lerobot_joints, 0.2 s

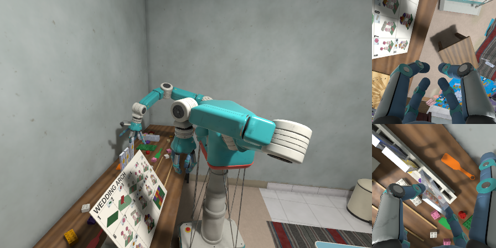R joints 102 43 -99 86 -83 61 -12, 560 -130 224, 26 6 -96, -24 -96 -12, 41, tips 0 -27 123, 85 0 117, 0 28 123, -87 0 116. L joints 65 112 -42 128 -60 95 -89, 285 412 360, 0 0 -100, -62 -78 0, 23, tips 0 18 123, 18 0 123, 0 -18 123, -18 0 123. Torso joints 449. Base. Camera 348 931 710, -12 -93 -33, -99 12 3
{"right_j1.pos": 102.4, "right_j2.pos": 42.9, "right_j3.pos": -99.2, "right_j4.pos": 86.3, "right_j5.pos": -82.9, "right_j6.pos": 61.4, "right_j7.pos": -12.2, "right_grip.pos": 33, "right_thumb_x.pos": 0.0, "right_thumb_y.pos": -26.7, "right_thumb_z.pos": 122.6, "right_index_x.pos": 85.3, "right_index_y.pos": 0.0, "right_index_z.pos": 116.9, "right_middle_x.pos": 0.0, "right_middle_y.pos": 28.0, "right_middle_z.pos": 122.9, "right_ring_x.pos": -87.1, "right_ring_y.pos": 0.0, "right_ring_z.pos": 116.0, "left_j1.pos": 65.5, "left_j2.pos": 112.5, "left_j3.pos": -42.0, "left_j4.pos": 128.1, "left_j5.pos": -60.4, "left_j6.pos": 95.4, "left_j7.pos": -89.3, "left_grip.pos": 18, "left_thumb_x.pos": 0.0, "left_thumb_y.pos": 18.4, "left_thumb_z.pos": 122.9, "left_index_x.pos": 18.2, "left_index_y.pos": 0.0, "left_index_z.pos": 123.4, "left_middle_x.pos": 0.0, "left_middle_y.pos": -18.2, "left_middle_z.pos": 123.2, "left_ring_x.pos": -18.2, "left_ring_y.pos": 0.0, "left_ring_z.pos": 123.2, "t1.pos": 449.5, "forward.pos": 0.0, "left.pos": 0.0, "turn_left.pos": 0.0}

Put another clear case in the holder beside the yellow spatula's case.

{"right_j1.pos": 102.7, "right_j2.pos": 36.7, "right_j3.pos": -100.3, "right_j4.pos": 80.8, "right_j5.pos": -82.9, "right_j6.pos": 64.7, "right_j7.pos": -12.1, "right_grip.pos": 21, "right_thumb_x.pos": 0.0, "right_thumb_y.pos": -23.5, "right_thumb_z.pos": 121.4, "right_index_x.pos": 85.2, "right_index_y.pos": 0.0, "right_index_z.pos": 117.0, "right_middle_x.pos": 0.0, "right_middle_y.pos": 22.2, "right_middle_z.pos": 121.1, "right_ring_x.pos": -90.9, "right_ring_y.pos": 0.0, "right_ring_z.pos": 112.9, "left_j1.pos": 65.5, "left_j2.pos": 112.5, "left_j3.pos": -42.0, "left_j4.pos": 128.2, "left_j5.pos": -60.4, "left_j6.pos": 95.5, "left_j7.pos": -89.3, "left_grip.pos": 18, "left_thumb_x.pos": 0.0, "left_thumb_y.pos": 18.6, "left_thumb_z.pos": 123.0, "left_index_x.pos": 17.8, "left_index_y.pos": 0.0, "left_index_z.pos": 123.6, "left_middle_x.pos": 0.0, "left_middle_y.pos": -17.9, "left_middle_z.pos": 123.4, "left_ring_x.pos": -17.9, "left_ring_y.pos": 0.0, "left_ring_z.pos": 123.4, "t1.pos": 449.5, "forward.pos": -0.1, "left.pos": 0.0, "turn_left.pos": 0.0}
